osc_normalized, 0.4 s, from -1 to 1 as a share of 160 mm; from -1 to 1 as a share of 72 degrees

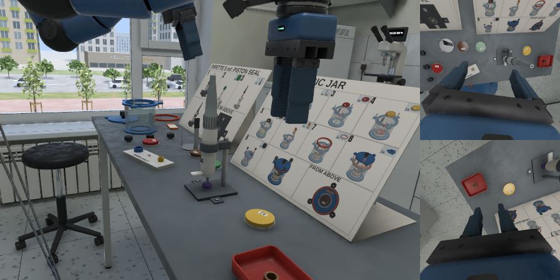R 613 -321 232, 0 0 -100, 0 100 0, 36. L 539 40 303, 28 -10 -96, -3 -99 10, 94. Base. Camera 402 -701 304, 24 93 -27, 97 -24 5

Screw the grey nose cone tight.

done
